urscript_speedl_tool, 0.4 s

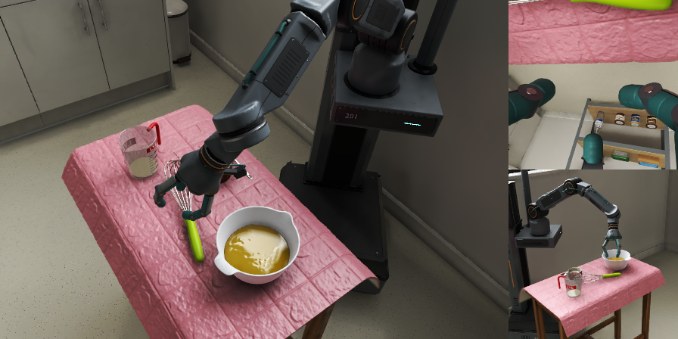R -131 663 544, -51 86 3, -9 -2 -100, 56, tips 0 -43 147, 28 16 147, -28 16 147. Camera 829, 3 72 70, 100 -4 0

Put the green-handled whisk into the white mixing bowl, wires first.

speedl(in_tool([0.028, -0.007, 0.022, 0.18, 0.26, 0.61]), a=5)
rq_move(155)
set_thumb([0.000, 0.000, 0.000])
set_index([0.000, 0.000, 0.000])
set_middle([0.000, 0.000, 0.000])
